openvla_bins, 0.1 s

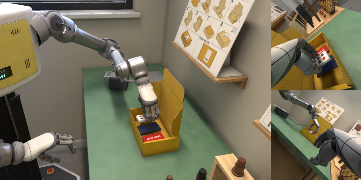R -253 220 782, 41 59 70, 71 -68 16, 45, tips 14 20 134, 25 81 136, 6 81 135, -12 81 131. L 55 119 1005, 9 85 51, -38 -45 81, 33, tips 14 -23 134, 25 -72 136, 7 -73 135, -11 -70 131. Base. Camera 1495, 3 -86 -51

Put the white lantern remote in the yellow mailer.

128 128 128 128 128 128 110 128 128 128 128 128 128 128 128 128 128 128 128 128 137 133 128 128 128 45 128 128 128 128 128 128 128 128 128 128 128 128 128 128 128
